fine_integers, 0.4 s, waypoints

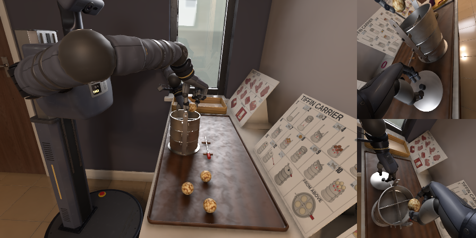R 508 8 210, 0 0 -100, 60 80 0, 20, tips 15 22 124, 14 70 125, 6 44 68, -10 42 60, -21 40 55. L 451 193 51, 0 0 -100, -75 67 0, 30, tips 15 -25 124, 24 -69 125, 6 -69 126, -10 -40 66, -21 -39 59. Base. Camera 574 -708 454, -15 91 -39, 98 18 3
50804,835,20954,9947,29772,21,2014,1483,2185,12402,1444,7017,12517,634,4381,6773,-981,4162,6026,-2105,4019,5459,45113,19337,5122,12837,-28669,51,2970,1534,-2460,12439,2399,-6928,12549,589,-6933,12571,-985,-4020,6599,-2137,-3889,5941,0,0,0

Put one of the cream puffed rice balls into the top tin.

50767,980,16141,9950,29768,114,484,1499,2688,12323,1493,6541,12431,629,4403,6744,-997,4148,5940,-2062,4021,5468,45116,19235,5146,12840,-28673,39,2984,1547,-2437,12442,2397,-6933,12547,586,-6938,12568,-991,-4018,6552,-2097,-3896,5874,1,0,1
